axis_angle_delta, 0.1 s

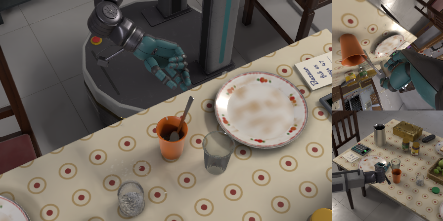R 268 642 189, -10 99 -10, -78 -14 -61, 35, tips 15 23 122, 24 73 123, 6 72 123, -9 31 78, -18 32 70. Camera 671 1319 1243, -27 -49 -83, -88 48 0

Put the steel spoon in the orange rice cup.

position: -0.5 -3.1 3.3; rotation: -0.14 0.05 0.99 0.1; thumb: 0.0 0.0 0.0; index: 0.0 -0.1 0.0; middle: 0.0 0.0 0.0; ring: 0.0 0.0 -0.1; little: 0.0 0.0 0.0
